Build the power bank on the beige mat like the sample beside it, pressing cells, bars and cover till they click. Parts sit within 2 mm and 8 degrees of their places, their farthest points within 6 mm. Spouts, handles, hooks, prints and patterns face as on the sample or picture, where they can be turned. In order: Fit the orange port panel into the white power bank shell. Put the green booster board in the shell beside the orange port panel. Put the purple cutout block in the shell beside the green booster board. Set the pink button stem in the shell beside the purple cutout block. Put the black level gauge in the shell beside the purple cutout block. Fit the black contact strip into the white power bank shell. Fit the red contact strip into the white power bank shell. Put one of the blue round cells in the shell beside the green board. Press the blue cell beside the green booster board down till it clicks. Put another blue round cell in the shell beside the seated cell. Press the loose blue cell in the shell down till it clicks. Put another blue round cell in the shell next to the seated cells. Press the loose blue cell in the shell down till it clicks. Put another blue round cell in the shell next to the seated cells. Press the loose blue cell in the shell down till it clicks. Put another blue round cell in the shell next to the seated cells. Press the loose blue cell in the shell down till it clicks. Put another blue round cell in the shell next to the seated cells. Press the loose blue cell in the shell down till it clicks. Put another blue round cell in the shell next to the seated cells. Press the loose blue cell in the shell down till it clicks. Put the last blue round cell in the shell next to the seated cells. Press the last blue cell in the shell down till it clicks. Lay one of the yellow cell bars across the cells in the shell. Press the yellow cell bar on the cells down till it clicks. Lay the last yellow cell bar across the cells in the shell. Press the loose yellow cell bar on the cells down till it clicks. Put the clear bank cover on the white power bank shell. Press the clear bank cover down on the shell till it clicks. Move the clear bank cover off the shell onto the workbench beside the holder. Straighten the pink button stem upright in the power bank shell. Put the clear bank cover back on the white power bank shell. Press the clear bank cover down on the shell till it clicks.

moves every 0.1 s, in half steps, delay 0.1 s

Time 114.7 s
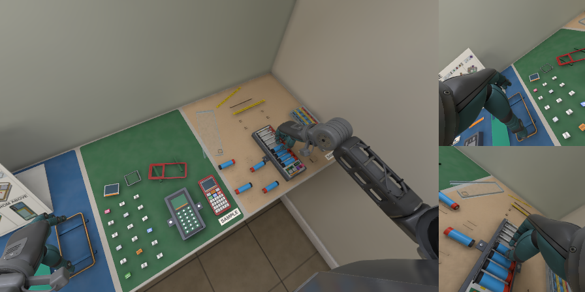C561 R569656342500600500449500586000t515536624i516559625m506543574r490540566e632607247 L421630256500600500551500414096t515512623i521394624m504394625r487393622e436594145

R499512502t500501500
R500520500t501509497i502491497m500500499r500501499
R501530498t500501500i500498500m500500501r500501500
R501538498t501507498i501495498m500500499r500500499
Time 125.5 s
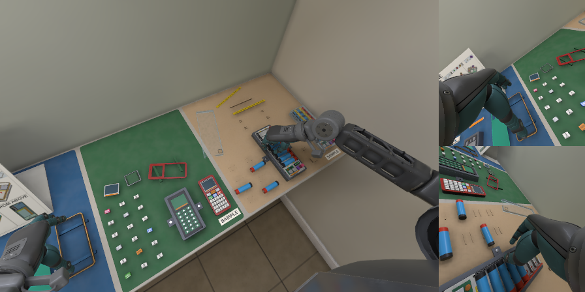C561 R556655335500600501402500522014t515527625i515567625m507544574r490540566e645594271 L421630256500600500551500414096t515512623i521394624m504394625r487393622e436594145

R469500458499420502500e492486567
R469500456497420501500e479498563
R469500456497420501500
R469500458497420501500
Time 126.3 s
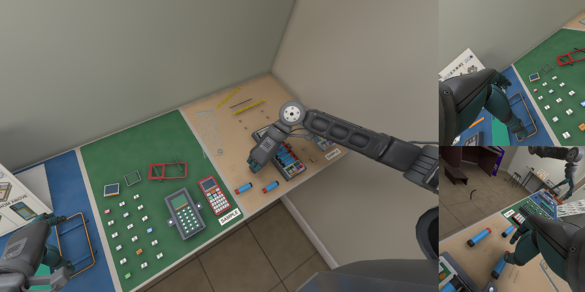C561 R543655317499600498443498418014t515527625i515567625m507544574r490540566e630597295 L421630256500600500551500414096t515512623i521394624m504394625r487393622e436594145

R469500458499420502500
R469502458497422501500
R467502458498422499500
R467504458498422499500e428498554
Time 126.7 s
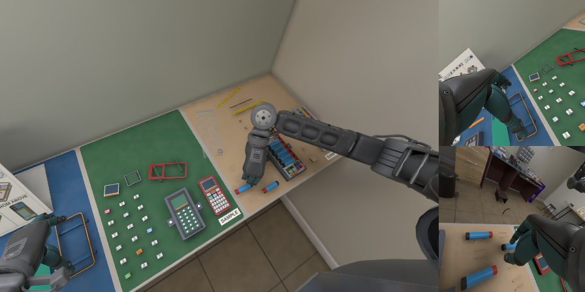C561 R536655308500600497499497400014t515527625i515567625m507544574r490540566e615603302 L421630256500600500551500414096t515512623i521394624m504394625r487393622e436594145

R473510464498428499500e437476566
R486518480498442499500e449472556
R494520487498460499500e463480535
R498514493500480500500e483490517
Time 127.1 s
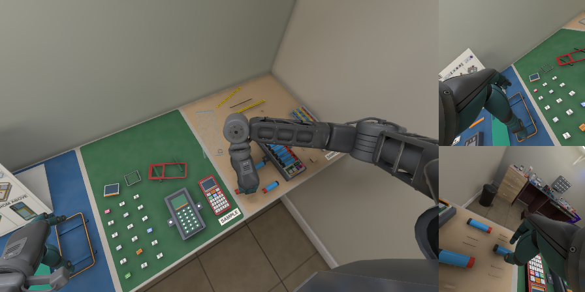C561 R532659303503600497543496410014t515527625i515567625m507544574r490540566e604598314 L421630256500600500551500414096t515512623i521394624m504394625r487393622e436595145

hold
hold
hold
R501512498
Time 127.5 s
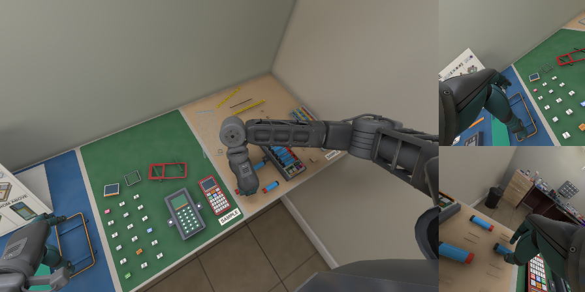C561 R532659303502600497544497410014t515527625i515567625m507544574r490540566e603598314 L421630256500600500551500414096t515512623i521394624m504394625r487393622e436595145

R501522498497502501500
R499526497
R498520499
R500512500
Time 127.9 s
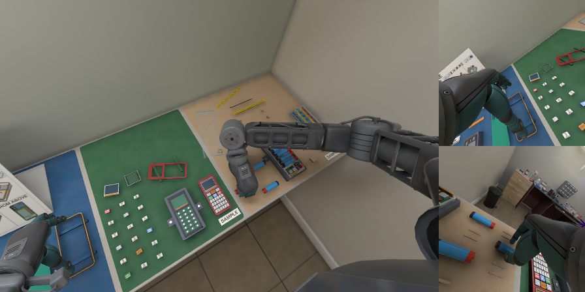C561 R532664303502600496543496410014t515527625i515567625m507544574r490540566e603599313 L421630256500600500551500414096t515512623i521394624m504394625r487393622e436595145

hold
hold
hold
Rt500507500i500495500
hold
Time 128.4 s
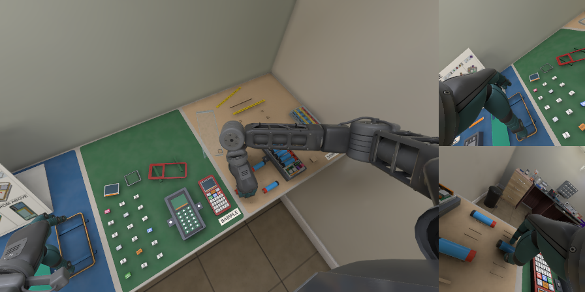C561 R532664303502600496543496410012t515528625i515566625m507544574r490540566e603599313 L421630256500600500551500414096t515512623i521394624m504394625r487393622e436595145

Rt500507500i500495500
Rt500501499i500495500
Rt500502499i500498500
Rt501509498i501493498m500500499
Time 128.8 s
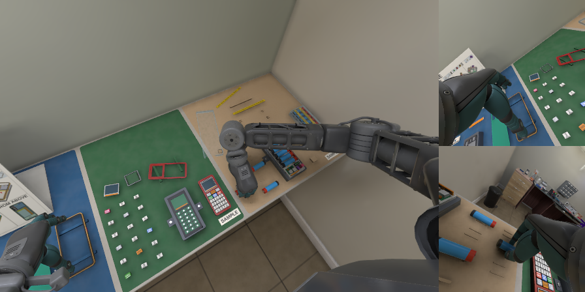C561 R532664303502600496543496410007t515531625i515562626m507544574r490540566e603599313 L421630256500600500551500414096t515512623i521394624m504394625r487393622e436595145

Rt502516496i502488496m500500497r500500497
Rt502520494i503484494
Rm500500497r500500497
Ri503483494m500500497r500500497
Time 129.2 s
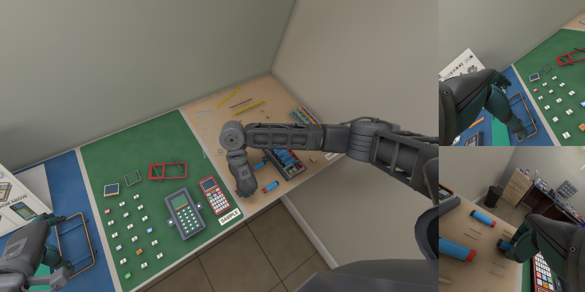C561 R532664303502600496543496410004t515534625i516561625m507544571r490540563e603599313 L421630256500600500551500414096t515512623i521394624m504394625r487393622e436595145

Rm500500497
Rm500500497r500500497
hold
R500498500m500500497r500501497
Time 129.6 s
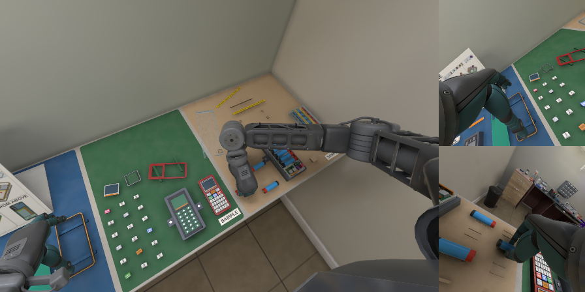C561 R532664303502600496543496410004t515533625i516561625m507544568r490540559e603599313 L421630256500600500551500414096t515512623i521394624m504394625r487393622e436595145

R500492500
R499482502502504501500m500500497r500501498
R502468505504528501500
R507456511506554502500m500501498r500501499
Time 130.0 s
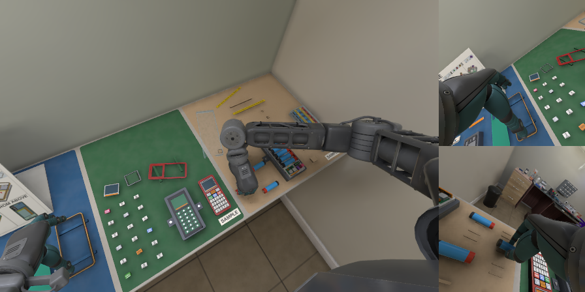C561 R532659303500600498530498405004t515533625i516561625m507544564r490541557e605598313 L421630256500600500551500414096t515512623i521394624m504394625r487393622e436595145

R517458523506572500500
R521466536509578499500
R526476544509580499500r499501499
R527486548509580499500
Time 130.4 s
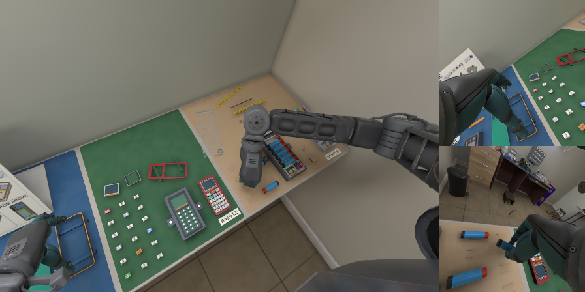C561 R536653310501600503481503402005t515534625i516561625m507545563r490542556e622591311 L421630256500600500551500414096t515512623i521394624m504394625r487393622e436595145

R529494549510580497500
R528498551508580496500
R528500551508580496500
R528500551507580494500
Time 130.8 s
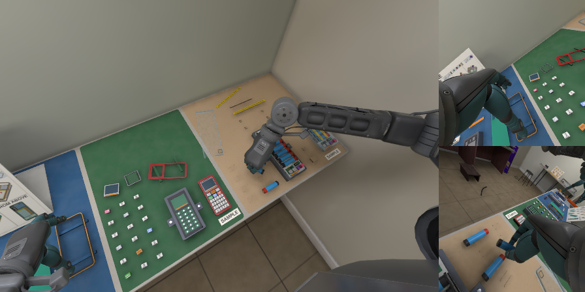C561 R543652321506600507429510430005t515534625i516561625m507545563r489543556e636580307 L421630256500600500551500414096t515512623i521394624m504394625r487393622e436595145

R528500551505578491500
R528500551505578491500
R526500550505580493500
R528500551503580493500
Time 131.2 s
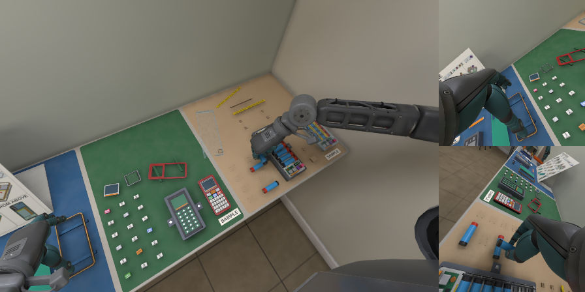C561 R549652332516599504403516482005t515534625i516561625m507545563r489543556e643571305 L421630256500600500551500414096t515512623i521394624m504394625r487393622e436595145

R527500553502580490500
R527500553500580489500
R527500553497580490500
R529500554496580492500
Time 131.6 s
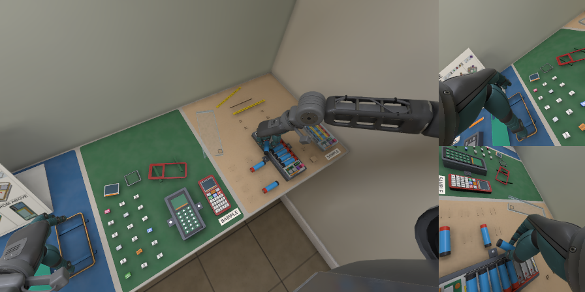C561 R555652342522597492411523538004t515534625i516561625m507545563r489543556e645568304 L421630256500600500551500414096t515512623i521394624m504394625r487393622e436595145

R529502554496580492500
R529506549495576492500
R520512537496564494500t503519494m500500499
R512518524498550495500
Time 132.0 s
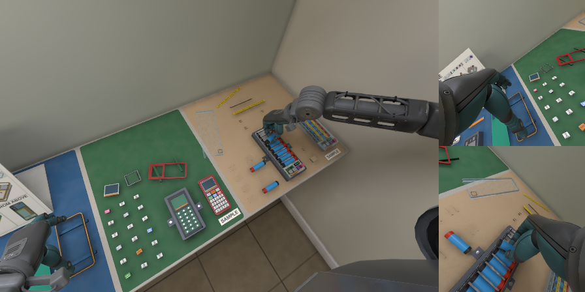C561 R561653352518596478444529578004t515534625i516561625m507545563r489543556e643572303 L421630256500600500551500414096t515512623i521394624m504394625r487393622e436595145

R507514511499528497500
hold
hold
hold
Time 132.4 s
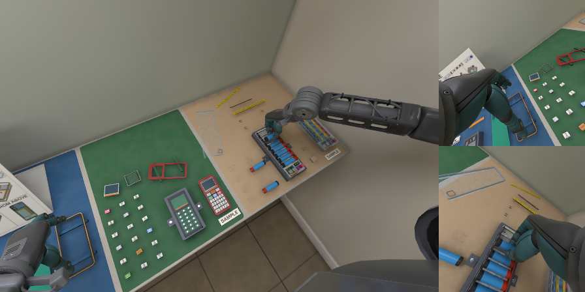C561 R562655353516595475455530584004t516534625i516561626m507545562r489543556e642575303 L421630256500600500551500414096t515512623i521394624m504394625r487393622e436595145

hold
hold
R501504496501500496500
R504510495502500494500
R502512494502500494500
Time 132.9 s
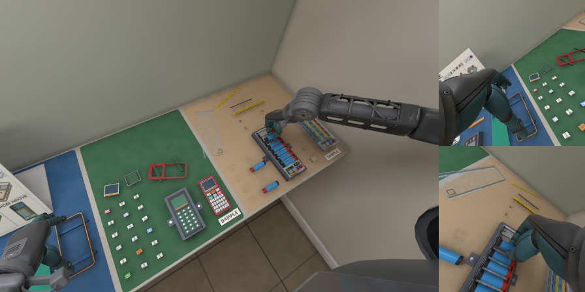C561 R562656353518595476455530584004t516534625i516561626m507545562r489543556e642575303 L421630256500600500551500414096t515512623i521394624m504394625r487393622e436595145

R501510498
R500508500
R500508500
hold
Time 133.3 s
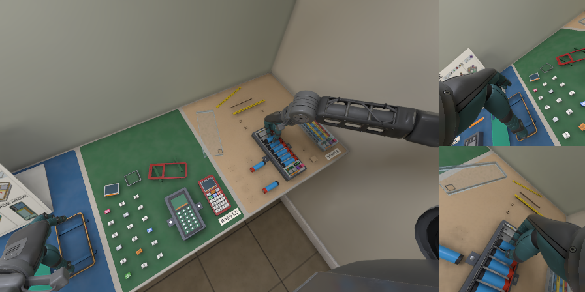C561 R562658353520595477456530585004t516534625i516561625m507545562r489543556e641577303 L421630256500600500551500414096t515512623i521394624m504394625r487393622e436595145

hold
R501502498t501514496i501487496
R501500498501500503500t500505499i500496499
R503494499507498509500t500499500i500501500
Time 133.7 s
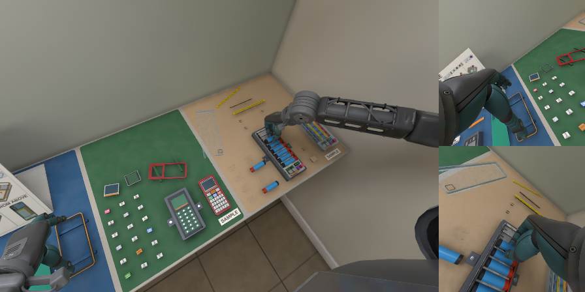C561 R562658353518596478455528585006t516532625i515561626m507545562r489543556e642576302 L421630256500600500551500414096t515512623i521394624m504394625r487393622e436595145

R505488498517496517500t500497500i500503500
R504484495522494521500t500496500i500503500
R502484494520494520500
R499490497i500501500m500499503r500499503
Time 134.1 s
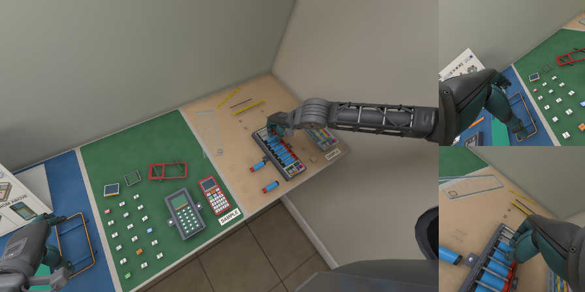C561 R563655353507599491450511586011t515529625i516564626m507545562r489543556e648566301 L421630256500600500551500414096t515512623i521394624m504394625r487393622e436595145

Rm500498507r500499505
R498498499502500501500t500500499m499499509r500499506
Rr501499506
Rm500500505r501499505
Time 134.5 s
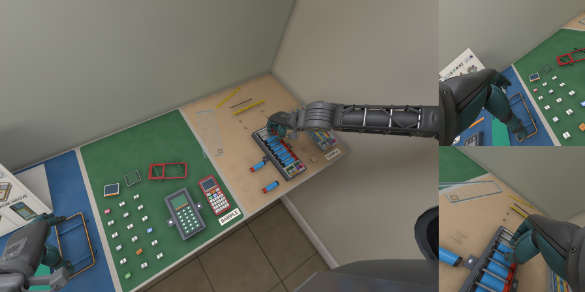C561 R563655352505600493449508586010t516529624i516565626m506543571r490541563e648565301 L421630256500600500551500414096t515512623i521394624m504394625r487393622e436595145

Rt499505500i500495500m500500504r501499504
R501502498509500505500r500499502
R503504497515500510500i500494500
R503504497512500509500t500505500i500494500
